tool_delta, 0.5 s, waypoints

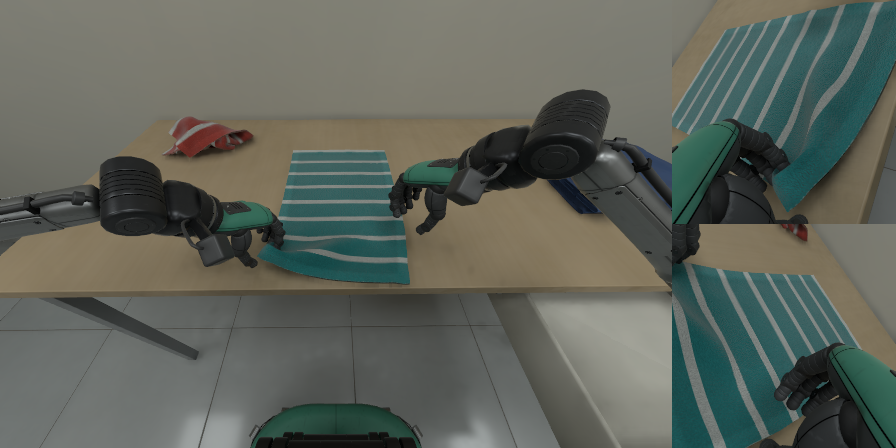R 132 294 271, -1 100 0, -57 0 82, 35, tips 15 22 124, 21 72 125, 4 72 125, -13 73 122, -27 75 109. L -137 354 238, -3 100 -4, -61 -5 -79, 34, tips 14 -22 124, 21 -72 125, 4 -72 125, -12 -72 122, -27 -75 109. Base. Head 0 35. Camera 1196, 0 75 66, 100 0 0

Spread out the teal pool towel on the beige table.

R500500500500500500501t500500500i500500500m500500500r500500500l500500500 L500500500500500500508t500512502i498487502m500513490r500510494l501504499 B500500500
